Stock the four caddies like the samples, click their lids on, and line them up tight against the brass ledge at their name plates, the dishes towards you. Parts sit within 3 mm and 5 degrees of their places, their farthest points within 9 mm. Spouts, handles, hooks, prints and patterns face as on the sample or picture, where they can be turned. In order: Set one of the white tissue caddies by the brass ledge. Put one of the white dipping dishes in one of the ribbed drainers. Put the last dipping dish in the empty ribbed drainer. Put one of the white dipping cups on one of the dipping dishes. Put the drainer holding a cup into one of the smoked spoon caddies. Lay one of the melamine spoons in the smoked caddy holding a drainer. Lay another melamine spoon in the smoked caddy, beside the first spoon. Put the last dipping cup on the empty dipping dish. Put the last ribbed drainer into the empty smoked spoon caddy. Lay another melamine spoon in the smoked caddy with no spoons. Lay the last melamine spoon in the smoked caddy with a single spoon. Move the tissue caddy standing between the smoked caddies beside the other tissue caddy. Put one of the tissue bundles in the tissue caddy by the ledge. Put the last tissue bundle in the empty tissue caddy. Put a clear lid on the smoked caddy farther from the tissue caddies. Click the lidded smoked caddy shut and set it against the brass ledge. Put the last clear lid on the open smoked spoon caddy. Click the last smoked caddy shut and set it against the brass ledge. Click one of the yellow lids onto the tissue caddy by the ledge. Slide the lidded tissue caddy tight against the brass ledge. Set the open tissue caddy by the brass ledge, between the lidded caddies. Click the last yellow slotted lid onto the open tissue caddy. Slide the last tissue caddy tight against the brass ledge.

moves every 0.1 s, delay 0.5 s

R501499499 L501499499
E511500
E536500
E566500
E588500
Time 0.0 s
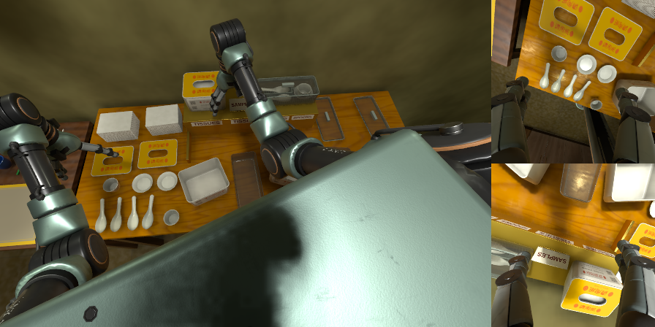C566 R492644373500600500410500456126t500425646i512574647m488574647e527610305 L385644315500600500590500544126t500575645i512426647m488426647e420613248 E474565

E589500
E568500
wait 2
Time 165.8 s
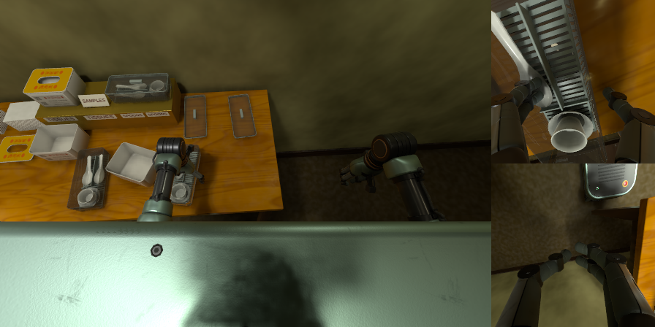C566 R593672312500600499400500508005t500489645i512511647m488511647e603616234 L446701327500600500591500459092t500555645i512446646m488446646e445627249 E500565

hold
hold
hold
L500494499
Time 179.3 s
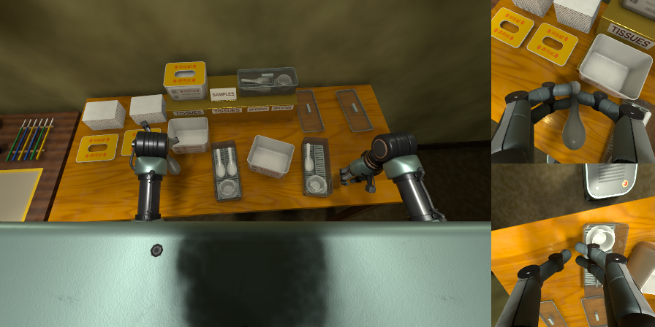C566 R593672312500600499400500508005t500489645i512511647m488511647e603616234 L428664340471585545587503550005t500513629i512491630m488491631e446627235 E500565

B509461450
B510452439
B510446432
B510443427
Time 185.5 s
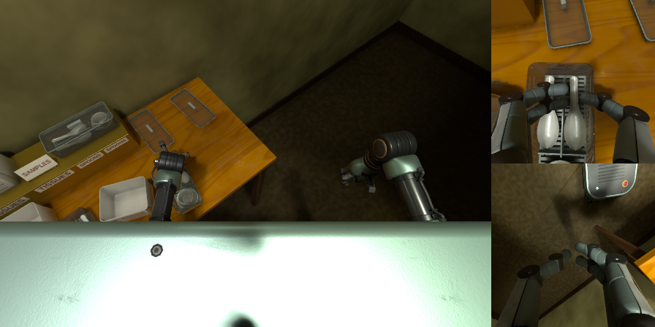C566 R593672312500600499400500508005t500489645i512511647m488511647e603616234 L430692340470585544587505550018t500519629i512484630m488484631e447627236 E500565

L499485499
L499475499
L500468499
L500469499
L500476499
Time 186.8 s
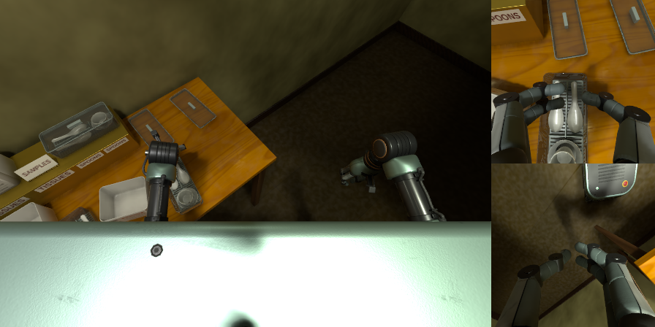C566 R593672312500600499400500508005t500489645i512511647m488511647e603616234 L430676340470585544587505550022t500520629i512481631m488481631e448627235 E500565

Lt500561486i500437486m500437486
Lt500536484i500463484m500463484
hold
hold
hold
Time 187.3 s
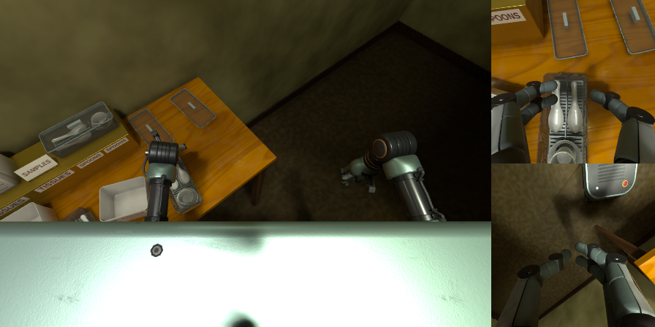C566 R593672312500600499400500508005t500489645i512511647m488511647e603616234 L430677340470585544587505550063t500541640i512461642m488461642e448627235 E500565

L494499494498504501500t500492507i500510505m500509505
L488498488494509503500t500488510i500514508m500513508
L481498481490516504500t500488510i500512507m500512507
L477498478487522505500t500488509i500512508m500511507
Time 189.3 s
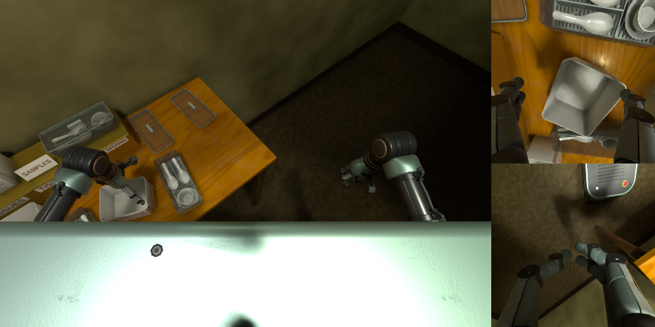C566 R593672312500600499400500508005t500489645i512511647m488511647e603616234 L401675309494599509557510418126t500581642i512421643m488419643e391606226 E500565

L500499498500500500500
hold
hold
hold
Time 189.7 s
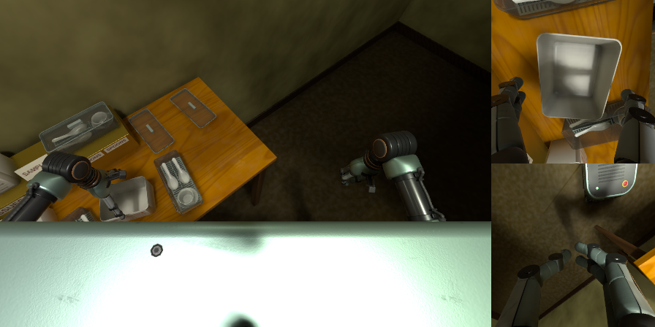C566 R593671313500600499400500508005t500489645i512511647m488511647e603616234 L393678301500600501531501405126t500581642i512420643m488419643e382597225 E500565

hold
hold
hold
hold
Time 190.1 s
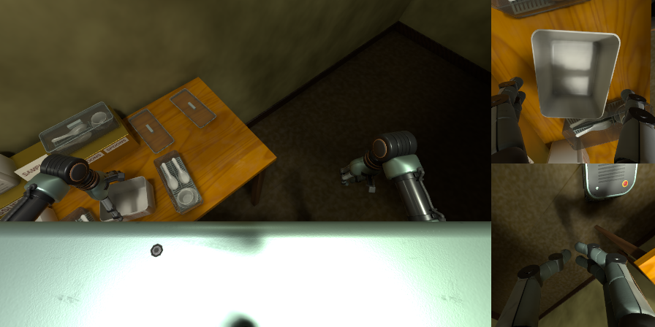C566 R593671313500600499400500508005t500489645i512511647m488511647e603616234 L393678301500600501529500404126t500582642i512420643m488419643e381596225 E500565

L502500499
hold
L501499499
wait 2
L500509499
L499518499499500501500t500495503i500504502m500505503
L500520498t500494504i500504503m500506503
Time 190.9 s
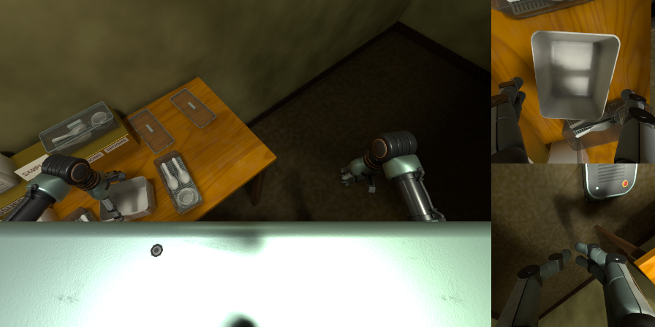C566 R593671313500600499400500508005t500489645i512511647m488511647e603616234 L393678301500600501530500404126t500582642i512420643m488419643e382597225 E500565

L500516498
L500510499t500497502i500504503m500506502
Lt500497501i500507502
Lt500502499i500508501m500499500
Lt500498501i500503501m500504502
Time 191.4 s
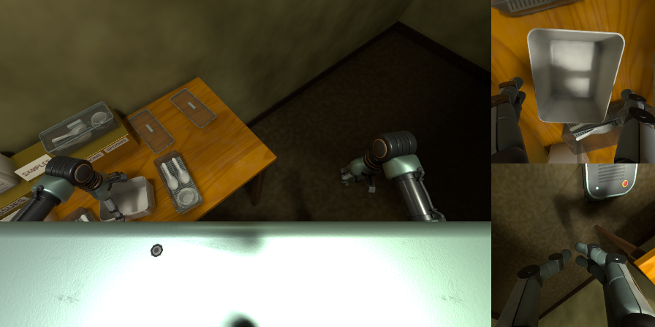C566 R593671313500600499400500508005t500489645i512511647m488511647e603616234 L393682301500600500530500404126t500581642i512420643m488420643e385600225 E500565

Lt500492503i500504502m500508503
Lt500485505i500506503m500512504
Lt500485505i500509503
Lt500485505i500511503m500511503
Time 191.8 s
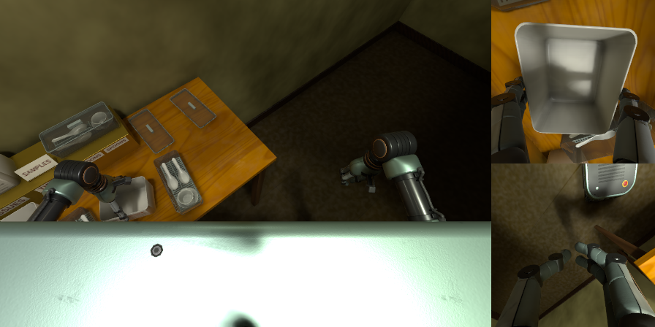C566 R593672313500600499400500508005t500489645i512511647m488511647e603616234 L393687301500600499530500404126t500577645i512425646m488426646e389604225 E500565

L500498499m500512503
L501490499t500487504
L502480499
L504468498500499500500
L508459499500497500500
L519459499500496500500
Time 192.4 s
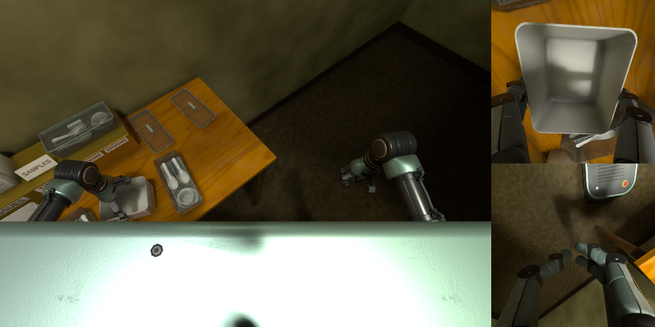C566 R593672313500600499400500508005t500489645i512511647m488511647e603616234 L393687301499600499530500404126t500575645i512427647m488427647e389604225 E500565

L530467499500494500500
L540481499500491499500
L548491499500488500500
L551497500500487500500
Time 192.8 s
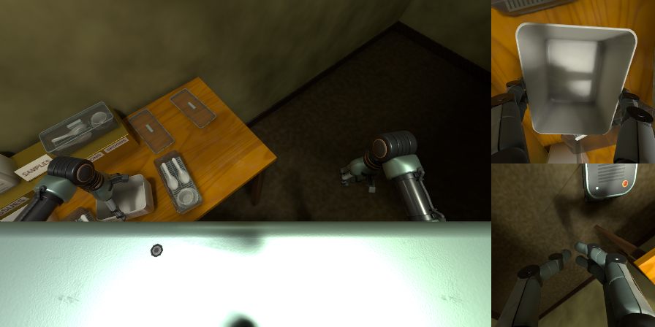C566 R593671312500600499400500508005t500489645i512511647m488511647e603616234 L394679300499600500530500405126t500576645i512428647m488428647e384599225 E500565

L552498500500487500500
L551499500500488500500
L549499499500489500500
L541499499500492500500t500486505i500508503m500510503
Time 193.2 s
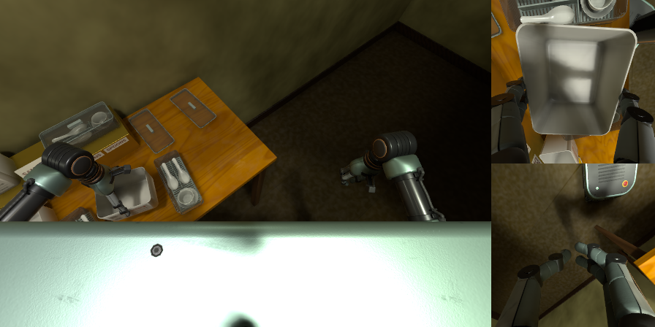C566 R593671312500600499400500508005t500489645i512511647m488511647e603616234 L405666300500600500539500408126t500576645i512428647m488428646e382596226 E500565

L530499499500495500500
L517500499
hold
hold
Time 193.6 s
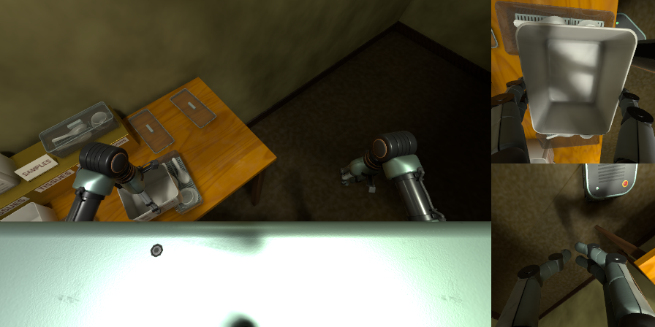C566 R593671313500600499400500508005t500489645i512511647m488511647e603616234 L426665301500600500555500417126t500576645i512428647m488428646e411619224 E500565

L498499499
hold
B498503500
B494509500
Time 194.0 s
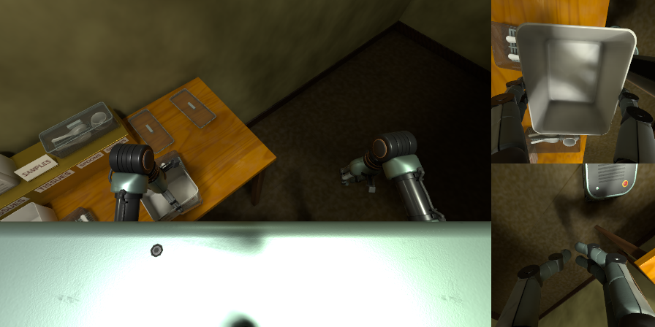C566 R593672313500600499400500508005t500489645i512511647m488511647e602616234 L440665301500600499563500422126t500576645i512427647m488428646e436626224 E500565

B489516500
B484523500
B479530500
B475536500
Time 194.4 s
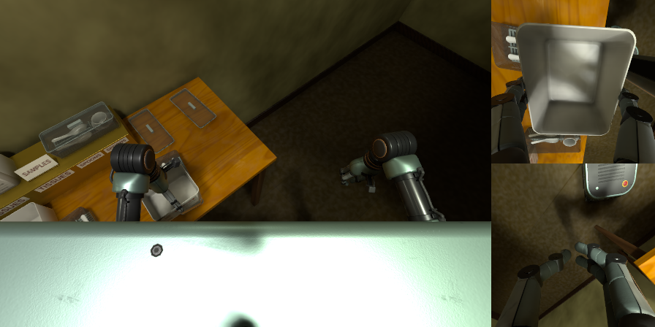C566 R593672313500600499400500508005t500489645i512511647m488511647e603616234 L440665301500600499562500422126t500575645i512427646m488428646e437626224 E500565

B471541501
B468545501
B464550500
B462554500
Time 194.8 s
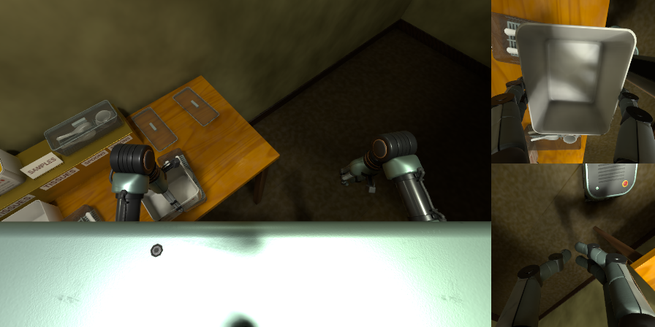C566 R592672312499600499400500508005t500489645i512511647m488511647e601616232 L439665300499600499562500422126t500575645i512427646m488428646e434626222 E500565

B460556500
B460557500
B459559500
B459559501
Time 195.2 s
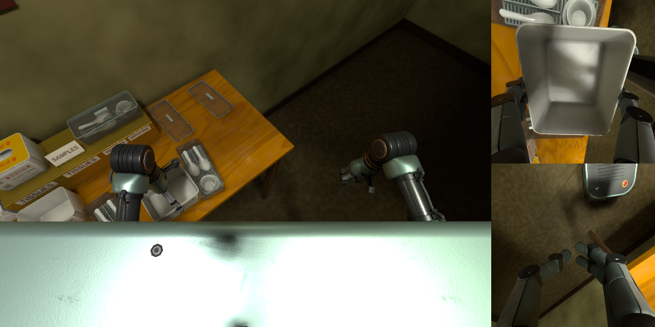C566 R593672312500600499400500508005t500489645i512511647m488511647e603616234 L440665301500600499562500422126t500575645i512427646m488428646e436626224 E500565

B460556501
B461555500
L501499499 B463553500
B466549500
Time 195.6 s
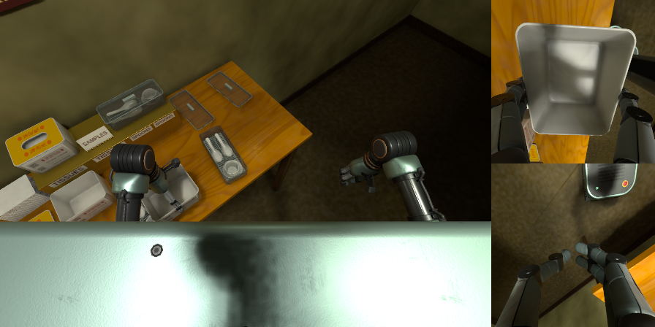C566 R593671312500600499400500508005t500489645i512511647m488511647e603616234 L440665301500600499562500422126t500575645i512427646m488428646e436626224 E500565

B468545500
B472540500
B477533501
B481527500
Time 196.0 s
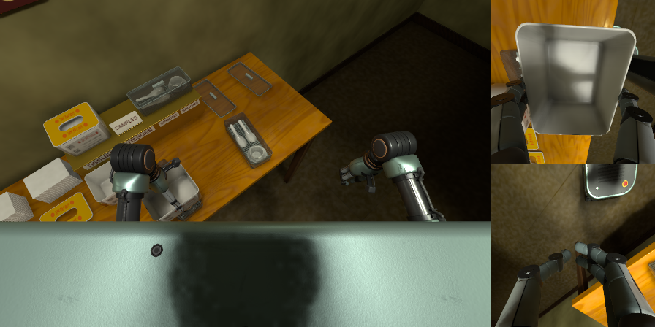C566 R593671313500600499400500508005t500489645i512511647m488511647e603616234 L440665301500600499562500422126t500575645i512427646m488428646e437626224 E500565

B485520500
B491513500
B496506500
hold
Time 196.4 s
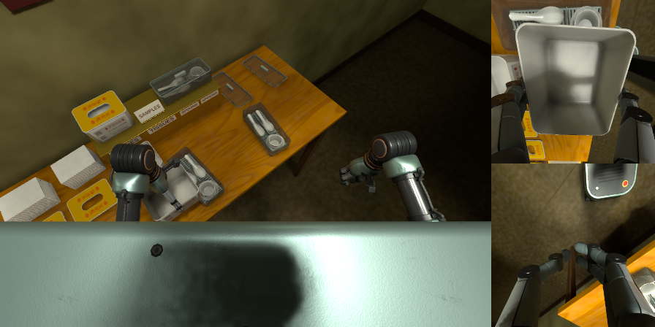C566 R593671313500600499400500508005t500489645i512511647m488511647e604616235 L440665301500600500562500422126t500575645i512427646m488428646e437626225 E500565

hold
hold
hold
hold
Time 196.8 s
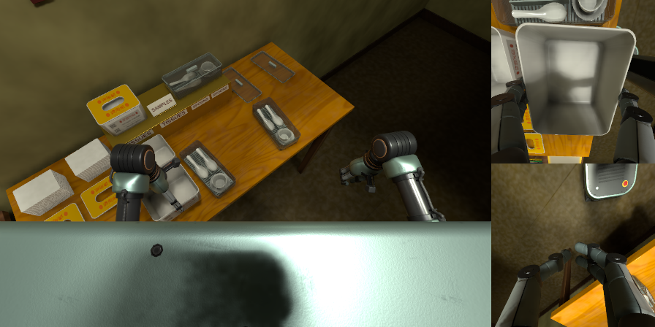C565 R593671313500600500400500508005t500489645i512511647m488511647e604616235 L440666301500600500562500422126t500575645i512427646m488428646e438626225 E500565

L498508498
L499518499
L500529499500499499500
L500534499501499499500
